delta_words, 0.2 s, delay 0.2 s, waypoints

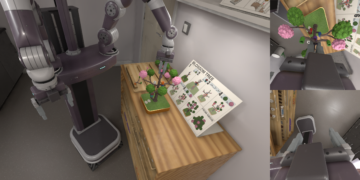R -282 433 373, 0 100 0, -71 0 -70, 94. L 190 446 709, -5 98 -17, 95 0 -32, 12. Base. Camera 701, 4 65 76, 100 -6 0

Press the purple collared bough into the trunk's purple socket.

R away 1 tipaway 0 L down 15 tipaway 0 close 12 B500500500
